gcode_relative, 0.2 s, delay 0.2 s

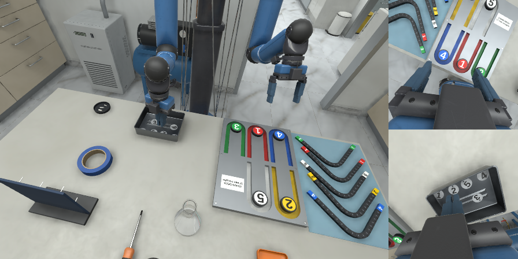R 471 -241 79, 8 -1 -100, -50 -86 -4, 4. L 462 216 189, 44 0 -90, 0 -100 0, 94. Base. Camera 961 -183 624, -63 9 -77, 7 100 6

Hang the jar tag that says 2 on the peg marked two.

T1 G91 G1 X-1.5 Y6.7 Z-18.5 A3.1 B2.5 C-0.1 S7.0
